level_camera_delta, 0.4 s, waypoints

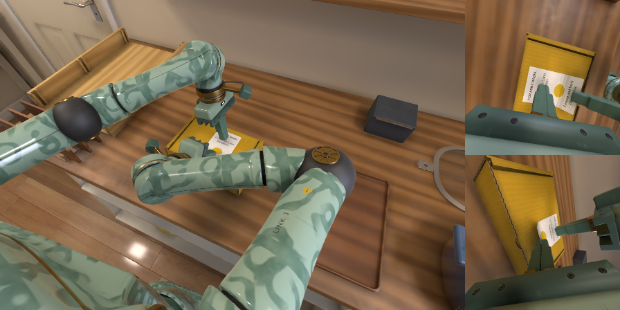R -71 503 362, 38 61 69, 29 -79 54, 0. L -38 500 428, 16 97 -17, -47 -7 -88, 0. Base. Camera 605, -2 81 58, 100 3 0

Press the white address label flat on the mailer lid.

R500500501500500499501 L494510487487500508500 B500500500
